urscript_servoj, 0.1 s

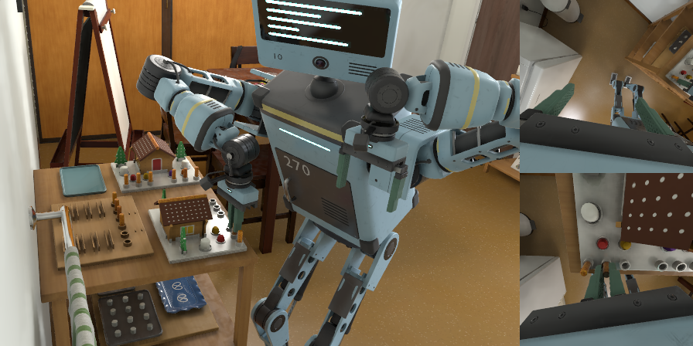R joints 135 19 -110 127 97 -69 109, 335 -49 50, 0 0 -100, -11 -99 0, 11. L joints 23 126 35 126 -44 90 -132, 316 295 289, 0 0 -100, 0 -100 0, 110. Torso joints 417. Base. Camera 1106 756 740, -65 -62 -43, -72 69 8
servoj([2.3524, 0.3370, -1.9200, 2.2126, 1.6934, -1.2010, 1.9062]) # right
rq_move(229) # right
servoj([0.3991, 2.2037, 0.6047, 2.1981, -0.7610, 1.5627, -2.3000]) # left
rq_move(0) # left
set_torso([0.417])
set_base([0.000, 0.000, 0.0000])

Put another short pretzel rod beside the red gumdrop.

servoj([2.3485, 0.3342, -1.9227, 2.2109, 1.6879, -1.1986, 1.9094]) # right
rq_move(231) # right
set_base([0.000, 0.000, -0.0001])
